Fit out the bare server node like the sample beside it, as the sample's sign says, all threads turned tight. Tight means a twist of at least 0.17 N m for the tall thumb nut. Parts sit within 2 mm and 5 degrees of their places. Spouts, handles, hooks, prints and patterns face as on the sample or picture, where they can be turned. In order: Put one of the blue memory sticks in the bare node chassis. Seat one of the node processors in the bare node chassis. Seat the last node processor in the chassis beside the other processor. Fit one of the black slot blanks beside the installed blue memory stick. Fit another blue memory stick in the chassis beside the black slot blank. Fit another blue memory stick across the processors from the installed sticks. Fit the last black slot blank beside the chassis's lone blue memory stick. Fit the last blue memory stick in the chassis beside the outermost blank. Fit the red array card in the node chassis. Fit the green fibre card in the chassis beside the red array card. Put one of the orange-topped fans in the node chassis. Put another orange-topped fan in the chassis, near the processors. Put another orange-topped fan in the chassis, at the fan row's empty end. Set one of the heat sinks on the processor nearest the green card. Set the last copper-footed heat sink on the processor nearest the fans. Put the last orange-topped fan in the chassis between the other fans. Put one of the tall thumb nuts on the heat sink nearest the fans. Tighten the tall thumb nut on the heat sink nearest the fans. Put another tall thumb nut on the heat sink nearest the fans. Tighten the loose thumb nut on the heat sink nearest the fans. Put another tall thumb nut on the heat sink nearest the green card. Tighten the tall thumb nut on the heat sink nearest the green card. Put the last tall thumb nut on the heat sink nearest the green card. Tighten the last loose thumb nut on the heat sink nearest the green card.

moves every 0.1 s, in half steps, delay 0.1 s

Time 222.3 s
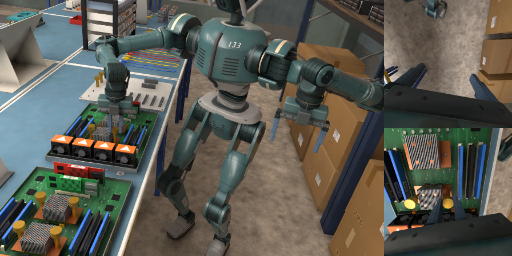C530 R451653493498600501600501509024e429604564 L587618442500600500594500466110e649588475

R500502500500586500500
R500502500500606500500
R500502500499610502500
R500502500500610503500
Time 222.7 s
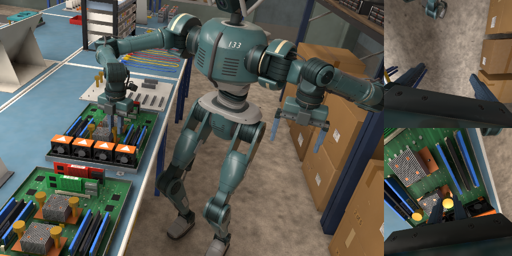C530 R451653493499600501585501448024e429606564 L587618441500600500594500467110e649588475

R500502500500610503500
R500502500500608503500
R498502499500608503500
R498502499500608503500
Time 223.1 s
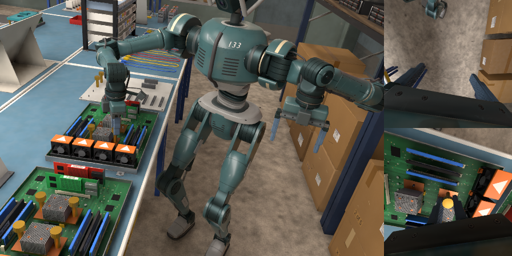C530 R451653493499600501519501402024e429608564 L587618441500600500594500467110e649588475

R498502499500608503500
R498502499499608502500
R498502499499608502500
R498502499500610503500
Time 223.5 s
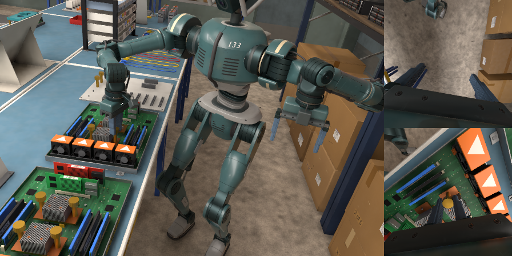C530 R451653492499600501442500419024e430610564 L587618441500600500594500466110e649588475

R500502500500610503500
R499502502499608502500
R499502502499608502500
R500502500500608503500
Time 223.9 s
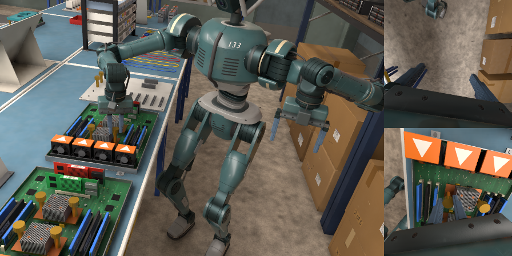C530 R451653492499600501403499478024e431612564 L587618441500600500594500466110e649588475

R500502500500608503500e500500500
R499502502500608503500
R499502502500610503500
R500502500500610503500e500500500
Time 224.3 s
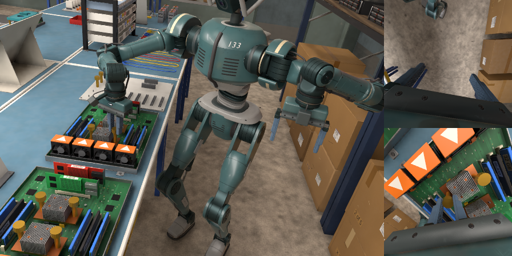C530 R451653492499600501424499565024e431613564 L587618441500600500594500467110e649588475

R500502500500608503500e497490500
R500502500500608503500
R500502500500608503500
R500502500502608501500e498496499
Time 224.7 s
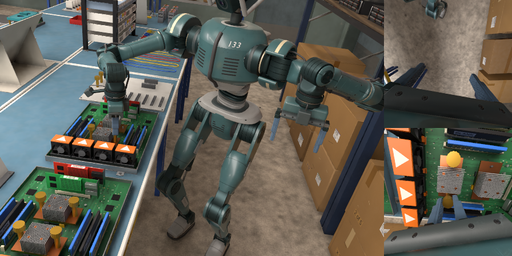C530 R451653493499600500495499600024e431613564 L587618441500600500594500466110e649588475

R500502500502610501500
R500502500500610503500
R500502500499600502500
R500500500500562500500
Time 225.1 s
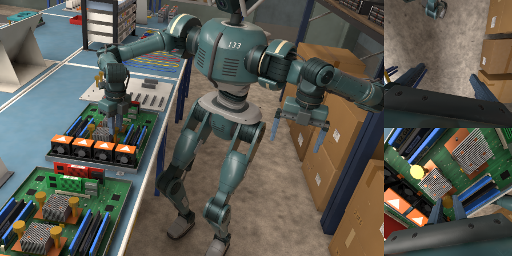C530 R451653493499600501563500578024e431613564 L587618442500600500594500466110e649588475

R500500500500522500500
hold
hold
R500502500500454500510
